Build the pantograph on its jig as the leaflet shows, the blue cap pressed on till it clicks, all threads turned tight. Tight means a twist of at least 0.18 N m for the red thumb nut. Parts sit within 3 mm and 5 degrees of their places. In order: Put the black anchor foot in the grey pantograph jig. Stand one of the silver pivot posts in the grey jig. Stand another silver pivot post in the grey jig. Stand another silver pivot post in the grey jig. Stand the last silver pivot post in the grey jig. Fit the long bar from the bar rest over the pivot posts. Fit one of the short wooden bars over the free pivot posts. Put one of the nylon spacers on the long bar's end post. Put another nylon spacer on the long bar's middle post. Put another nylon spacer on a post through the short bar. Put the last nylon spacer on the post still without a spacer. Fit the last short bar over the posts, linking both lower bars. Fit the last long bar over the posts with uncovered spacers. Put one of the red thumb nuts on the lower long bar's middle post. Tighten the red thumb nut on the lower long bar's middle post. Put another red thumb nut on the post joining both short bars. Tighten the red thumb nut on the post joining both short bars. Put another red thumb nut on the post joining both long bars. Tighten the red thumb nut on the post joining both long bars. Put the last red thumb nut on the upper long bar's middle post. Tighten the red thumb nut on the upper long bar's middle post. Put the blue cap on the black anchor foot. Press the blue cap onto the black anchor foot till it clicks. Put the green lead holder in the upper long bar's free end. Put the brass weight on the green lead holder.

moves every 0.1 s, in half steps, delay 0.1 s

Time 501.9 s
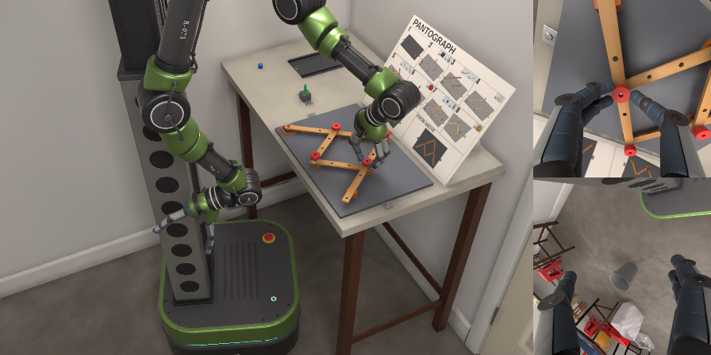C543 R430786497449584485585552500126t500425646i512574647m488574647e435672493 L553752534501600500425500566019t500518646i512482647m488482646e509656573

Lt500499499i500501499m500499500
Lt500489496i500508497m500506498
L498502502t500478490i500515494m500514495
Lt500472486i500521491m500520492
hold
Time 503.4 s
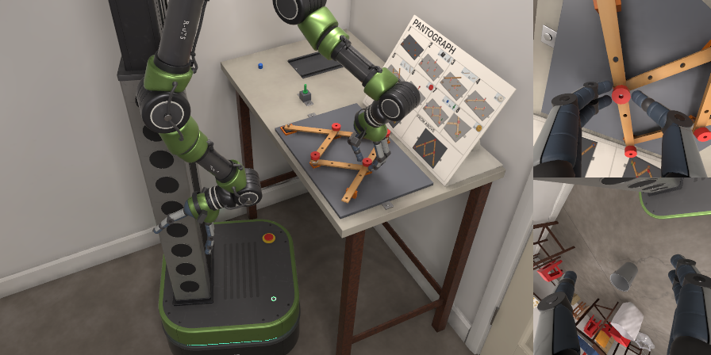C543 R430786497449584485585552500126t500425646i512574647m488574647e435672493 L553753534501600500425501566029t500523645i512477647m488477646e509656573

hold
L498498502t500496501i500505500m500504500
L498494502
L498494502500502500500i500505500m500504500
Lt500495500i500505500m500504500
Lt500494500i500505500m500504500
L498502502t500494500i500506500m500504500
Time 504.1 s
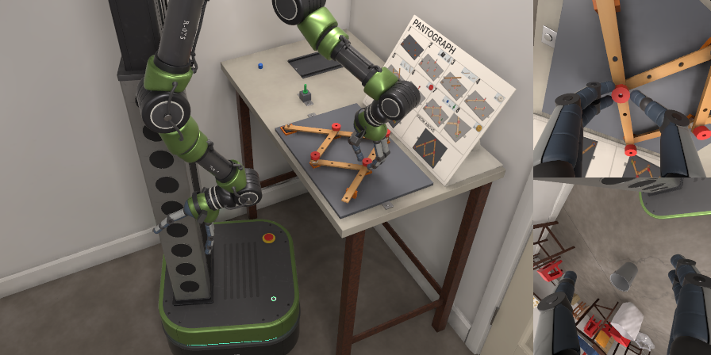C543 R430786497449584485585552500126t500425646i512574647m488574647e435672493 L553752534501600500426500567019t500519646i512482647m488482646e509656573

Lt500498499i500502499m500501500
L498502502498498500500t500489495i500509496m500507497
Lt500479490i500516493m500515494
Lt500473485i500522490m500520491
L500500502500500500500
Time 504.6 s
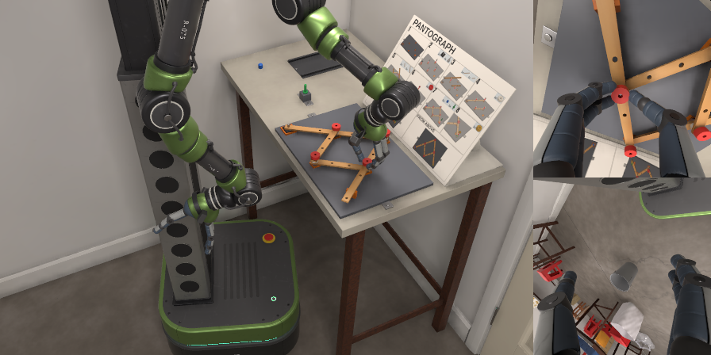C543 R430786497449584485585552500126t500425646i512574647m488574647e435672493 L553753534500600499425501566014t500516645i512484646m488484646e509656573

Lt500475487
Lt500476488
hold
Lt500487495i500511496m500510497
Lt500500499i500501500m500501500
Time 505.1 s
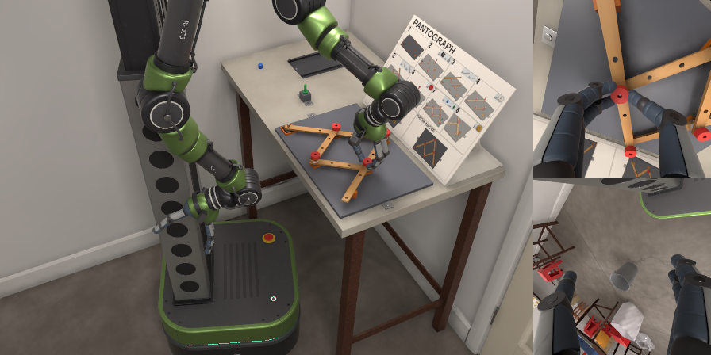C543 R430786497449585485585552500126t500425646i512574647m488574647e435672493 L553753534500600499425501566013t500515644i512484646m488484646e509656573

Lt500501500i500499500m500499500
Lt500502500i500497500m500497500
Lt500502500i500496500m500496500
Lt500504500i500494500m500494500
Lt500506500i500495500
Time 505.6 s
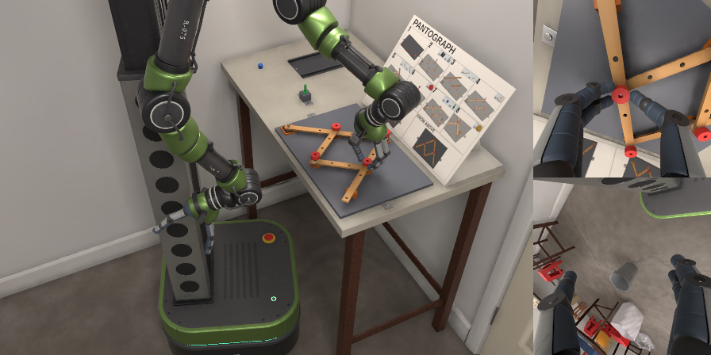C543 R430786497449584485585552500126t500425646i512574647m488574647e435672493 L553753534500600500425501566022t500519645i512480646m488480646e509656573

Lm500497500
hold
hold
Lt500497500i500505500m500504500
L498496502500502500500
L498494502
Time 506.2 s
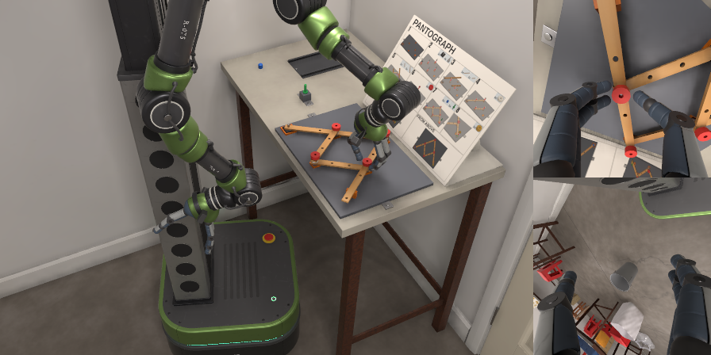C543 R430786497449584485585552500126t500425646i512574647m488574647e435672493 L553753534500600500425500566027t500523645i512479646m488478646e509656573

L498494502500502500500t500497500i500505500m500504500
L498498502t500497500i500505500m500504500
L498502500t500497501i500505500
Lt500497501i500499500m500504501
L498502502t500501501i500499500m500501501
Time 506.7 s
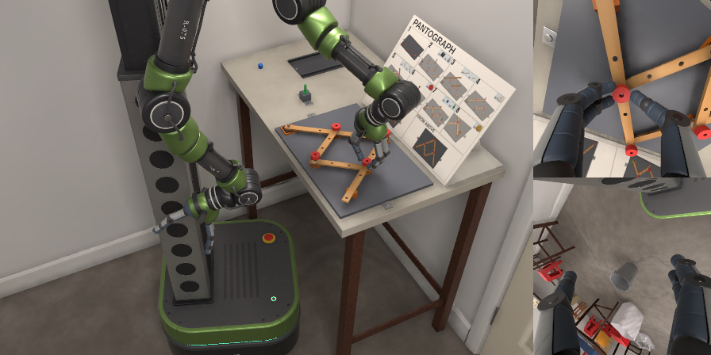C543 R430786497449584485585552500126t500425646i512574647m488574647e435672493 L553752534500600500426500567018t500519645i512484647m488483646e509655573

Lt500491496i500508497m500506498
Lt500483492i500515494m500512494
Lt500484493i500514495m500512495
Lt500483492i500515494m500513494
Lt500482491i500517493m500514494
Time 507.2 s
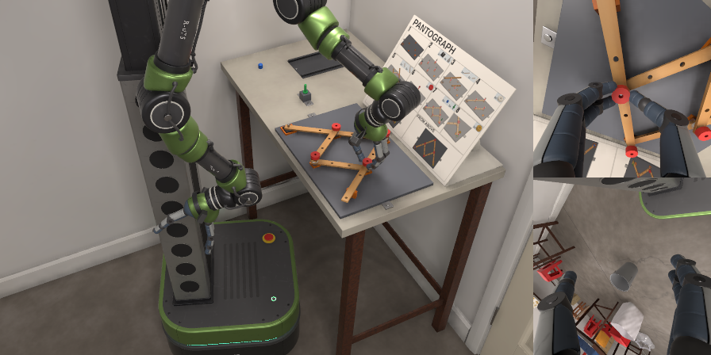C543 R430786497449584485585552500126t500425646i512574647m488574647e435672493 L553753534500600500426500567014t500516644i512484646m488485646e509655573

Lt500491496i500509497m500507497
Lt500501500i500501500m500500501
Lt500502500i500498500m500498500
Lt500503500i500497500m500497500
Lt500503500i500496500m500496500
Lt500503500i500496500
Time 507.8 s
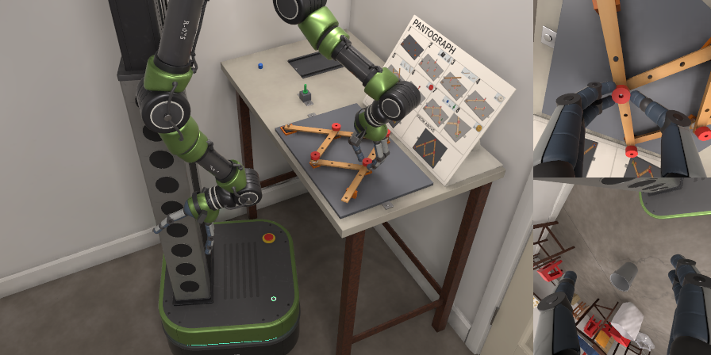C543 R430786497449584485585552500126t500425646i512574647m488574647e435672493 L553753534500600500426500567020t500520644i512482646m488483646e509656573

Lt500501500m500497500
Lt500501501i500497500m500497500
Lt500498501i500504500m500504500
L498496502500502500500m500504500
L498494502t500497500
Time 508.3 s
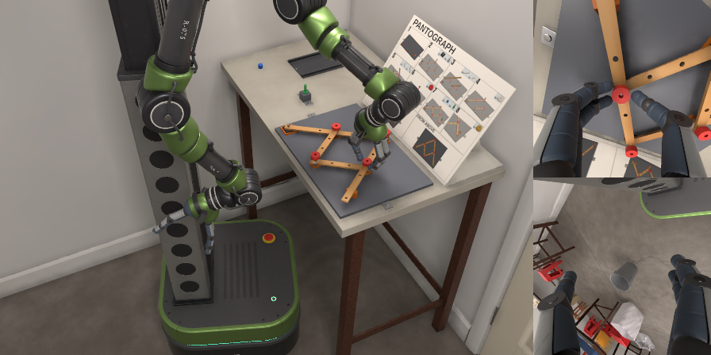C543 R430786497449584485585552500126t500425646i512574647m488574647e435672493 L553753534500600500426500567023t500521645i512480646m488481646e509655573

Lt500496500i500505500m500504500
Lt500496500i500505500m500504500
L498502500t500501500i500501500m500500501
Lt500491496i500508497m500507497
Lt500481491i500515493m500514493
Lt500474487i500520491m500520491
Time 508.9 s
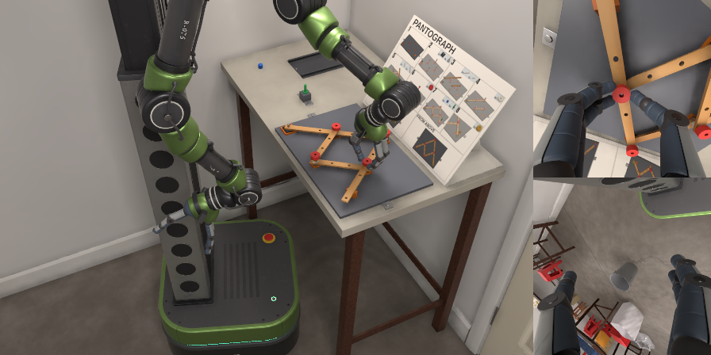C543 R430786497449584485585552500126t500425646i512574647m488574647e435672493 L553753534500600500426500568016t500518645i512484647m488485646e509655573

L498500502t500476488
hold
Li500519492
hold
hold
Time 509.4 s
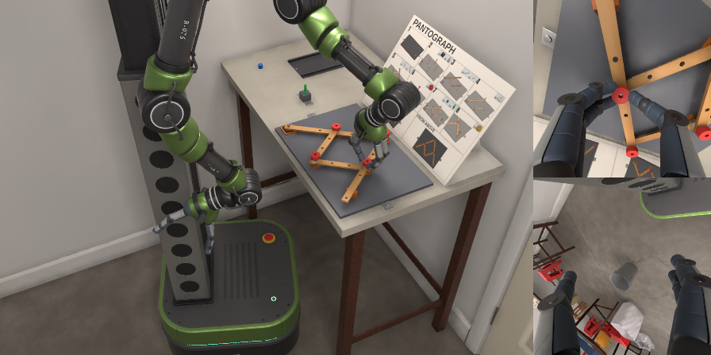C543 R430786497449584485585552500126t500425646i512574647m488574647e435672493 L553753534500600500426500568013t500516644i512485646m488486646e509655573

hold
hold
hold
hold
hold
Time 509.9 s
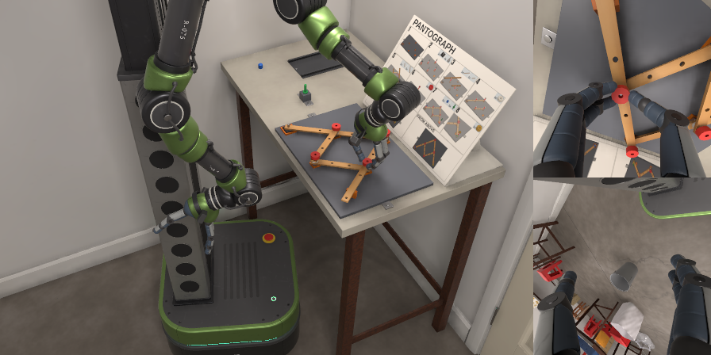C543 R430786497449584485585552500126t500425646i512574647m488574647e435672493 L553753534500600500426500568013t500516644i512485646m488486646e509655573

hold
hold
hold
hold
hold
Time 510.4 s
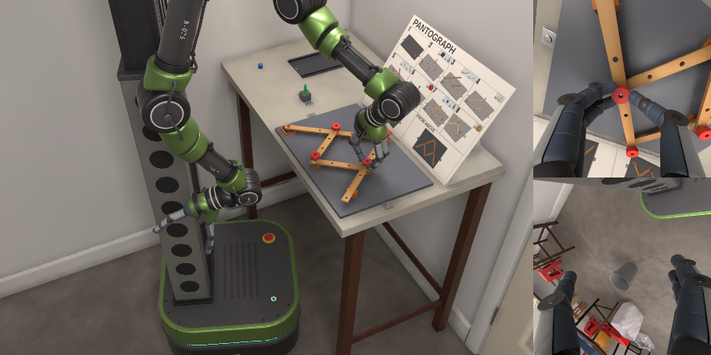C543 R430786497449584485585552500126t500425646i512574647m488574647e435672493 L553753534500600500426500568013t500516644i512485646m488486646e509655573

L498500502500534500500
L498500502500568500500
L498500502500592498500
L498498502502596498500
L498498504502588500500
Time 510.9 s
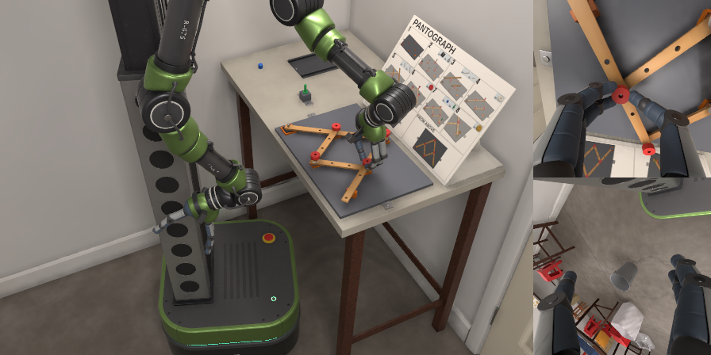C543 R430786497449584485585552500126t500425646i512574647m488574647e435672493 L553753534500600499451501587013t500516644i512485646m488486646e506657572

L500498502502578500500
L500498502502570500500
L500498502500566498500
L500498502500566498500
L498498502500562498500
